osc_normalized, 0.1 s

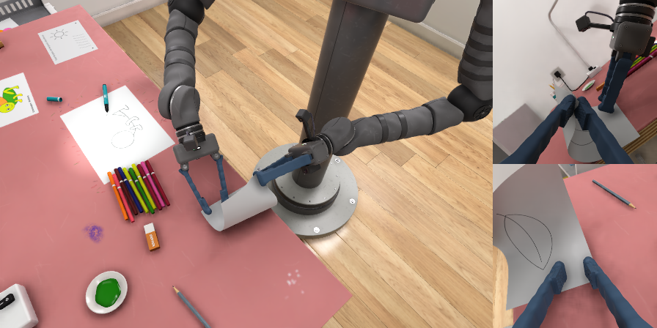R 592 -69 20, 45 66 -61, 83 -56 0, 28. L 509 3 88, 91 -41 10, -19 -60 -77, 1. Camera 842 165 696, -48 -29 -83, -53 85 1

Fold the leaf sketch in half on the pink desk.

[0.000, -0.005, 0.000, -0.002, 0.004, -0.009, 0.55, -0.007, -0.022, -0.027, 0.096, -0.056, 0.009, 1.00]
